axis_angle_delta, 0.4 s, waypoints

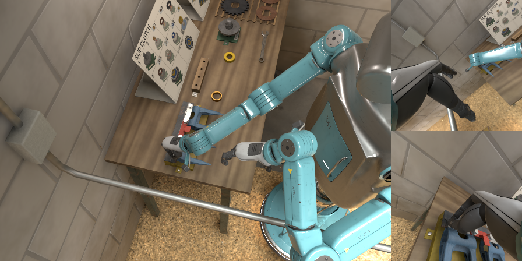R 619 -169 934, 6 -2 -100, 73 -68 5, 0, tips 19 37 123, 17 52 126, 6 44 69. L 408 60 1263, 0 0 -100, -90 43 0, 96, tips 15 12 123, 21 -106 124, 4 -107 125. Base. Camera 584 468 2256, -5 -48 -88, -98 18 -5

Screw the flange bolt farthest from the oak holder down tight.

right position: -0.1 -0.1 -0.1; rotation: -0.30 0.92 0.25 0.2; gripper: 1.4; thumb: -0.4 -1.0 0.2; index: -0.2 1.8 0.1; middle: 0.0 0.0 0.5
left position: 0.0 0.0 0.0; thumb: 0.0 0.0 0.0; index: 0.0 -0.1 0.0; middle: 0.0 0.0 0.0
base: 0.0 0.0 0.0
